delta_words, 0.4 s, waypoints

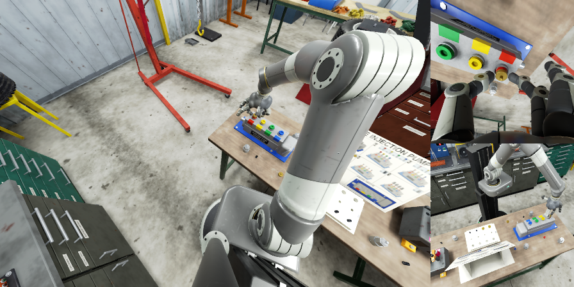R 238 657 568, 5 99 14, -94 0 35, 28, tips 0 -28 176, 30 95 176, 0 23 178, -30 94 176. Base. Camera 820, 0 87 49, 100 0 0

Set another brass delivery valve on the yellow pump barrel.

R open 6t500498500i500521487m500504500r500524486 B500500500
